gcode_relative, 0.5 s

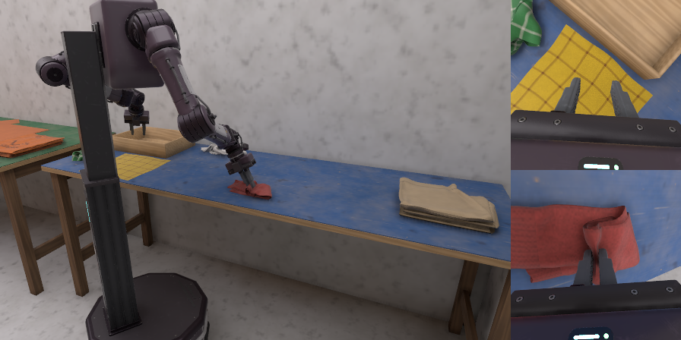R 417 -192 34, 29 -35 -89, 56 -69 46, 8. L 129 421 156, 8 46 -88, 94 -32 -8, 43. Base. Camera -232 -1310 576, 48 81 -35, 86 -51 0

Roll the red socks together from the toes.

T1 G91 G1 X11.3 Y-6.2 Z20.7 A1.3 B7.4 C3.4 S7.9
